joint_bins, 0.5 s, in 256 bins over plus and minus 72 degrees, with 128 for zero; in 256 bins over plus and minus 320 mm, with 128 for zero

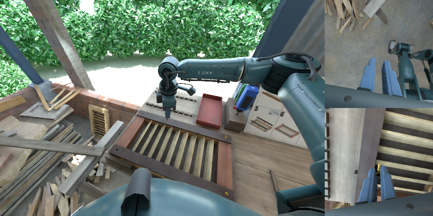R joints 94 28 -97 95 -86 85 -18, 466 -90 118, -1 0 -100, -100 10 1, 8. L joints 134 101 -112 134 -79 111 -143, 259 385 205, 0 -1 -100, 0 -100 1, 13. Torso joints 411. Base. Head -9 43. Camera 111 -13 494, 72 -11 -68, -15 -99 0

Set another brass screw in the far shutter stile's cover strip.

120 83 129 60 128 127 105 0 128 128 128 128 128 128 128 30 128 128 128 128 128 128
